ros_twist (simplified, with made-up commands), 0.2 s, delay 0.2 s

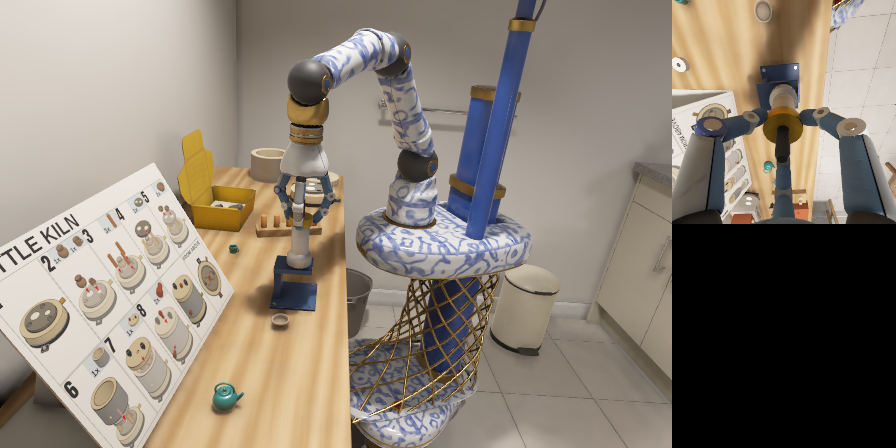R 493 273 1031, 1 1 -100, -54 84 0, 40, tips 0 -29 146, 23 15 146, -23 13 146. Base. Camera 758 1017 1368, -38 -83 -40, -92 38 8

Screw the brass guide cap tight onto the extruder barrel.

twist: {linear: {x: -0.005, y: -0.002, z: -0.001}, angular: {x: 0.03, y: 0.02, z: -2.00}}
gripper: {position: 0.025}
thumb: {thumb_x: 0.000, thumb_y: 0.000, thumb_z: 0.000}
index: {index_x: 0.000, index_y: 0.000, index_z: 0.000}
middle: {middle_x: 0.000, middle_y: 0.000, middle_z: 0.000}
cmd_vel: {linear: {x: 0.000, y: 0.000}, angular: {z: 0.00}}
